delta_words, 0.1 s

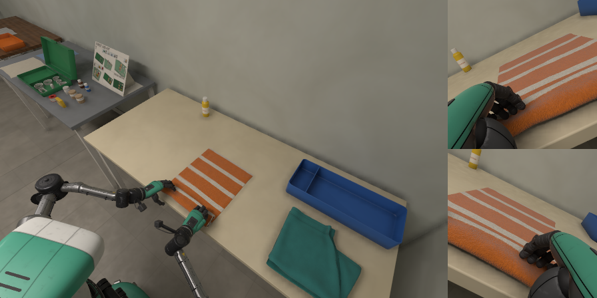R -123 942 438, -3 91 42, 55 -33 76, 70, tips 15 4 124, 21 89 125, 4 89 125, -13 90 121, -27 88 110. L -262 942 547, 40 91 11, -55 33 -77, 68, tips 15 -6 124, 21 -89 125, 4 -90 125, -12 -89 121, -28 -90 109. Base. Camera 1761, 1 74 68, 100 -1 0

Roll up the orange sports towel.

R left 3 down 6 near 5 tipaway 7 tipright 5 close 5t500503500i500498500m500498500r500497500l499502499 L left 4 down 6 near 7 tipaway 7 tipright 5 close 1t500501500i500501500m500502500r499500500l500500500
